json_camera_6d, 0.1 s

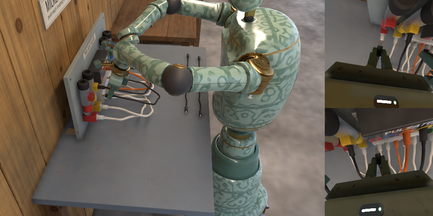R -214 -139 1407, -36 70 61, 6 -64 77, 14. L -208 -54 1267, -37 70 62, 9 -63 77, 14. Base. Camera 983, 1 -77 -64
{"right": {"position": [-0.214, -0.139, 1.407], "rotation": [-0.929, -0.319, -0.187, 0.065, -0.639, 0.766], "gripper": 0.014}, "left": {"position": [-0.208, -0.054, 1.267], "rotation": [-0.927, -0.335, -0.171, 0.086, -0.633, 0.769], "gripper": 0.014}, "base": [0.000, 0.000, 0.000]}

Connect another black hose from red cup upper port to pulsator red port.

{"right": {"position": [-0.219, -0.140, 1.409], "rotation": [-0.929, -0.319, -0.186, 0.066, -0.639, 0.766], "gripper": 0.000}, "left": {"position": [-0.208, -0.054, 1.267], "rotation": [-0.927, -0.334, -0.171, 0.086, -0.633, 0.769], "gripper": 0.000}, "base": [0.000, 0.000, 0.000]}
